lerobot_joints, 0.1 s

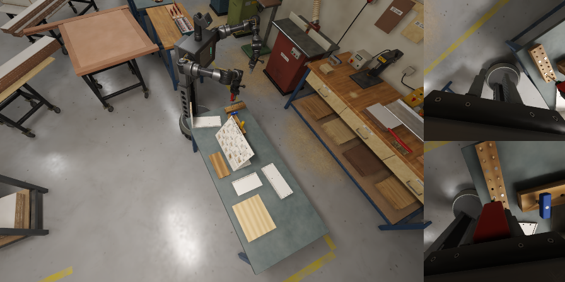R joints 98 -1 -118 95 -61 6 -45, 470 -16 211, -1 0 -100, 78 -63 -1, 42. L joints 111 39 -119 110 -70 10 -17, 500 301 313, 0 0 -100, 8 -100 0, 35. Torso joints 865. Base. Camera 869 -1242 1575, -21 43 -88, 86 50 4
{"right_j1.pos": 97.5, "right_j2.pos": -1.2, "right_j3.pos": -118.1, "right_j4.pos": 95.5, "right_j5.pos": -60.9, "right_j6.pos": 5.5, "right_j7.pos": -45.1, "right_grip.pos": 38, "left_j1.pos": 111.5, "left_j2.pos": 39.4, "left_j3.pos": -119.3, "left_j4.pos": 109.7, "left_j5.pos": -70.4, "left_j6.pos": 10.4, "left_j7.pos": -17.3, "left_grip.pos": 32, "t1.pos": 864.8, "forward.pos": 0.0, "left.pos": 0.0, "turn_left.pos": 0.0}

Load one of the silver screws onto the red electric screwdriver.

{"right_j1.pos": 97.6, "right_j2.pos": -1.2, "right_j3.pos": -118.0, "right_j4.pos": 95.5, "right_j5.pos": -60.9, "right_j6.pos": 5.5, "right_j7.pos": -45.1, "right_grip.pos": 29, "left_j1.pos": 111.5, "left_j2.pos": 39.4, "left_j3.pos": -119.3, "left_j4.pos": 109.7, "left_j5.pos": -70.4, "left_j6.pos": 10.4, "left_j7.pos": -17.3, "left_grip.pos": 32, "t1.pos": 865.0, "forward.pos": 0.0, "left.pos": 0.0, "turn_left.pos": 0.0}
